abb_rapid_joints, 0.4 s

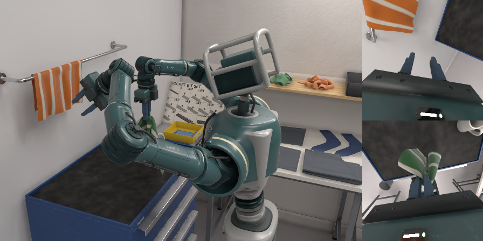R joints 116 28 -89 93 -66 102 69, 430 -92 439, 0 -1 -100, -1 -100 1, 8. L joints 133 49 -95 107 -97 81 149, 517 205 564, 76 0 -65, -65 1 -76, 40. Torso joints 479. Base. Camera -194 1126 973, 34 -86 -37, -93 -37 2
T_ROB_R: MoveAbsJ [116.0,27.6,-88.8,93.0,-65.9,102.0,68.6], vmax, fine, tool0;
T_ROB_R: g_MoveTo 8.4;
T_ROB_L: MoveAbsJ [132.8,48.8,-95.4,107.0,-97.3,81.2,148.7], vmax, fine, tool0;
T_ROB_L: g_MoveTo 39.9;
Set_torso [478.7];
Set_base [0.0,0.0,0.0];

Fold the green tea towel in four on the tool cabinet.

T_ROB_R: MoveAbsJ [116.1,27.8,-88.8,93.1,-65.9,102.1,68.6], vmax, fine, tool0;
T_ROB_R: g_MoveTo 5.6;
Set_base [-0.1,-0.1,0.0];
